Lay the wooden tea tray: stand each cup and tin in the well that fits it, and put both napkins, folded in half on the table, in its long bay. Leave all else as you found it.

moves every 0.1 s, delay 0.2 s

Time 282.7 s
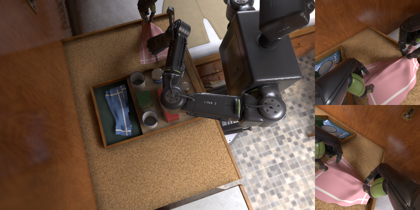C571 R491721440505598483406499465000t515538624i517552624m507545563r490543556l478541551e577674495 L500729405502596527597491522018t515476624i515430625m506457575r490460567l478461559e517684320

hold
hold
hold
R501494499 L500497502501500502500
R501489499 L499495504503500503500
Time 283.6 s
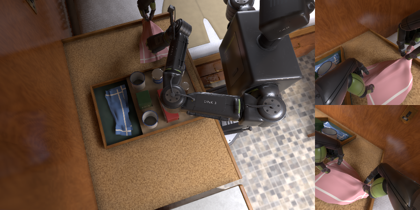C571 R491715440505598483406499465000t515538624i517552624m507545563r490543556l478541551e577674495 L500727407497595531597496522018t515476624i515430625m506457575r490460567l478461559e518684321

R501494499
R501497499 L501498500
hold
hold
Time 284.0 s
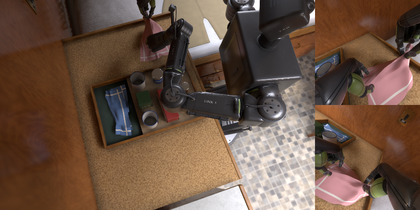C571 R491713440505598483406499465000t515538624i517552624m507545563r490543556l478541551e576674495 L499726408495594532597497522018t515476624i515430625m506457575r490460567l478461559e518684322

hold
hold
hold
hold
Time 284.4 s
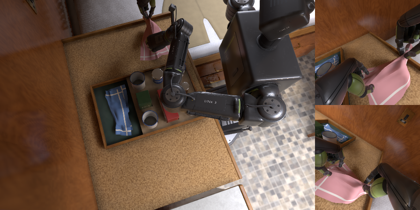C571 R491713440505598483406499465000t515538624i517552624m507545563r490543556l478541551e576674495 L499726408495595532598497522018t515476624i515430625m506457575r490460567l478461559e518684322

hold
hold
hold
L501508498
